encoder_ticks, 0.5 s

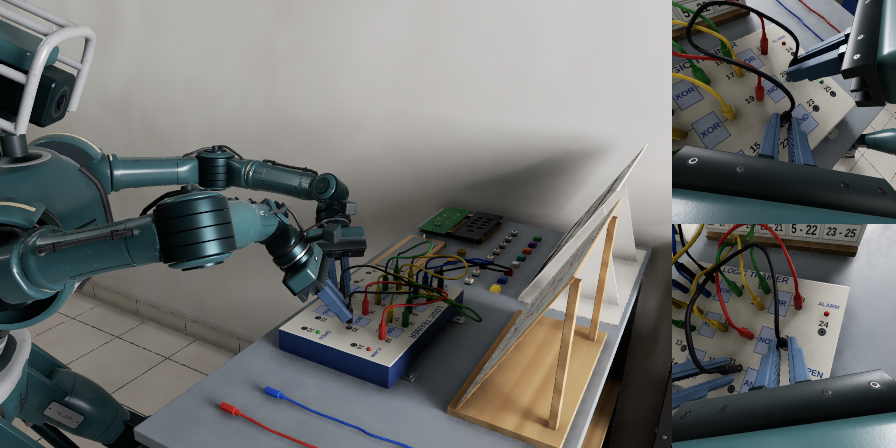R joints 112 32 -117 109 63 -74 101, 543 -153 77, 60 -18 -78, -30 -95 0, 11. L joints 86 15 -87 63 122 -61 -57, 557 -68 73, -6 -71 -70, -100 9 -1, 11. Torso joints 267. Base. Camera 314 -1067 600, 21 91 -36, 97 -23 0
3321,2409,719,3293,2760,1210,3202,11,3024,2218,1061,2768,3431,1357,1402,11,267,0,0,2048

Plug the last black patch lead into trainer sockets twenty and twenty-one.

3303,2407,713,3290,2741,1218,3211,0,3009,2214,1060,2760,3425,1363,1391,0,266,0,0,2048
